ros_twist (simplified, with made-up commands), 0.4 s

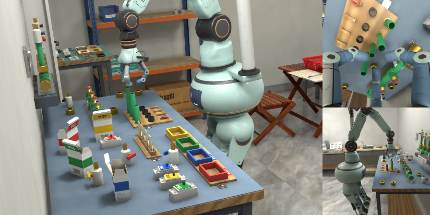R 403 136 150, 1 0 -100, 100 2 1, 33, tips 0 -24 133, 21 12 133, -21 12 133. Base. Camera 714 1767 574, -24 -92 -30, -96 27 -8

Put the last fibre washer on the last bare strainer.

twist: {linear: {x: -0.185, y: 0.114, z: -0.068}, angular: {x: 0.00, y: 0.00, z: 0.00}}
gripper: {position: 0.033}
thumb: {thumb_x: 0.000, thumb_y: 0.000, thumb_z: 0.000}
index: {index_x: 0.000, index_y: 0.000, index_z: 0.000}
middle: {middle_x: 0.000, middle_y: 0.000, middle_z: 0.000}
cmd_vel: {linear: {x: 0.000, y: 0.000}, angular: {z: 0.000}}
